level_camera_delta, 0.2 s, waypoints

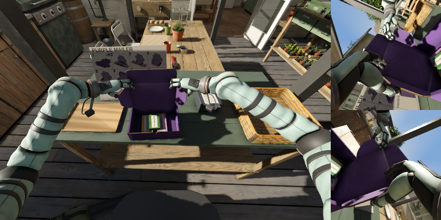R 60 375 414, -32 82 47, -86 -46 22, 64, tips 13 0 104, 18 77 105, 3 77 105. L -174 373 402, 27 82 51, -83 47 -30, 63, tips 12 -1 105, 18 -78 105, 4 -77 105. Base. Head 0 45. Camera 578, 0 78 63, 100 0 0

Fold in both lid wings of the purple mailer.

R493499496500517507500t502501500i500501500m500501500 L508499497500484493488t501490501i499507501m500503500 B500500500 E501500
